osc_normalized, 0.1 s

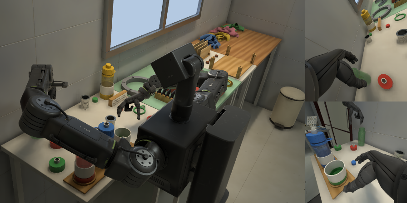R 373 -208 923, -30 58 -75, 88 47 1, 77, tips 13 -5 104, 20 84 105, 5 85 105, -8 34 55, -18 33 50. L 603 33 1011, -1 0 -100, -64 77 1, 60, tips 13 -3 105, 20 -75 105, 5 -76 105, -9 -34 55, -18 -32 50. Base. Camera -254 817 1736, 39 -77 -51, -85 -52 13

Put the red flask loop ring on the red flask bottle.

[-0.014, -0.111, -0.008, -0.085, -0.048, -0.051, -0.92, 0.000, 0.000, 0.000, 0.000, 0.000, 0.000, 0.000, 0.000, 0.000, 0.000, 0.000, 0.000, 0.000, 0.000, 0.000, 0.105, 0.013, -0.029, -0.004, 0.010, 0.111, -0.48, 0.000, 0.000, 0.000, 0.000, 0.000, 0.000, 0.000, 0.000, 0.000, 0.000, 0.000, 0.000, 0.000, 0.000, 0.000, 0.000, 0.000, 0.000]
